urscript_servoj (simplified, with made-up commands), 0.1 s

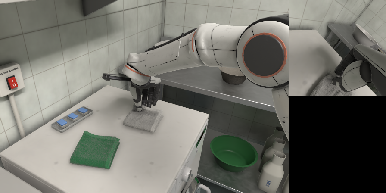R joints -24 33 86 -62 45 67, 774 216 46, 12 -4 -99, 93 -33 12, 0, tips 19 52 177, 27 74 179, 5 73 179, -18 70 173, -39 73 155. Torso joints 431. Camera -22 363 546, 85 -18 -49, -19 -98 2
servoj([-0.4233, 0.5677, 1.4942, -1.0855, 0.7767, 1.1682])
rq_move(255)
set_thumb([0.019, 0.052, 0.177])
set_index([0.027, 0.074, 0.179])
set_middle([0.005, 0.073, 0.179])
set_ring([-0.018, 0.070, 0.173])
set_little([-0.039, 0.073, 0.155])
set_torso([0.431])

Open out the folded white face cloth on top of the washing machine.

set_thumb([0.023, 0.060, 0.172])
set_index([0.029, 0.078, 0.178])
set_middle([0.006, 0.082, 0.177])
set_ring([-0.019, 0.088, 0.174])
set_little([-0.041, 0.089, 0.156])
